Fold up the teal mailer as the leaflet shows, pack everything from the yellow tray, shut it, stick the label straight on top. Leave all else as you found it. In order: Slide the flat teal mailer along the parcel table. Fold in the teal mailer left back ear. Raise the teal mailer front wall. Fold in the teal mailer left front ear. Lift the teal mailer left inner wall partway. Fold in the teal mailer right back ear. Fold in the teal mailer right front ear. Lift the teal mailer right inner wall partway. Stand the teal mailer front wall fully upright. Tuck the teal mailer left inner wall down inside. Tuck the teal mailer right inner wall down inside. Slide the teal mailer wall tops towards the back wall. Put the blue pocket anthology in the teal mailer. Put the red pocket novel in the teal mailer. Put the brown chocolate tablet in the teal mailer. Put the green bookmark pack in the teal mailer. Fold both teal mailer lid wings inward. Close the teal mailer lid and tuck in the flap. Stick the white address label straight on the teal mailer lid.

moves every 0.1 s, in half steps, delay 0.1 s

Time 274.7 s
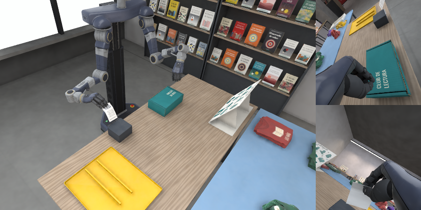C542 R436726500582550473548414484000t515541624i521552625m505554625r488551621l472550609e408729585 L547726582501600501531499595000t514458622i522449626m503450625r487449621l473447610e512718647

R584496560
R582498561
R581498559 Lt501499500
R580498558 Li499502499
R580498558
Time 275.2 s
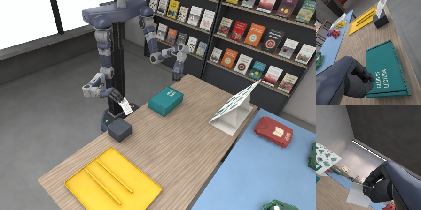C542 R459725515582551473548414484000t515541624i521552625m505554625r488551621l472549609e414732604 L547726582500600500531499595000t514458623i522449626m503450625r487449621l473447610e512718647

R581498559
R583498558
R583498558
R580498558
R580498558
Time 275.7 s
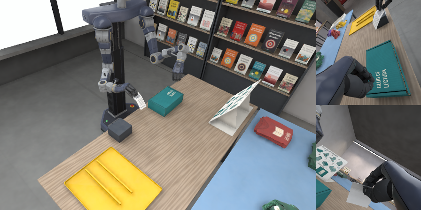C542 R481725530582550473548414484000t515541624i521552625m505554625r488551621l472549609e413730620 L548726582500600500531499595000t514458623i522449626m503450625r487449621l473447610e512718647

R581498559t502508498m500496498
R581498559e490492527
R580498558
R579498556
R581498559
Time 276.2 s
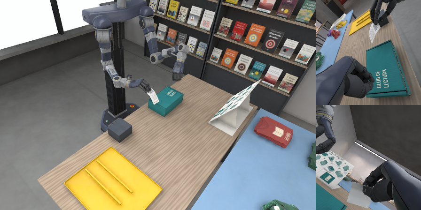C542 R506725547582550473548414484000t515541624i521552625m504554625r488551621l472549609e410728626 L548726582500600500531500595000t514458623i522449626m503450625r487449621l473447610e512718647

R580498558
R580498558
R580498558
R575498553
R545500534
